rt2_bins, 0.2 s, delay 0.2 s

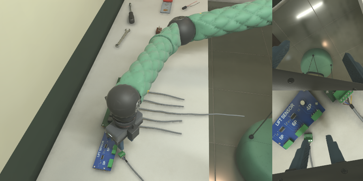R 970 -266 853, 2 -3 -100, -97 -23 -1, 35. L 734 156 992, 0 0 -100, 0 -100 0, 110. Camera 1154 100 1532, -36 -58 -73, -83 55 -2

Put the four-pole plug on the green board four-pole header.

0 131 132 128 129 128 122 174 128 129 128 128 128 128 0
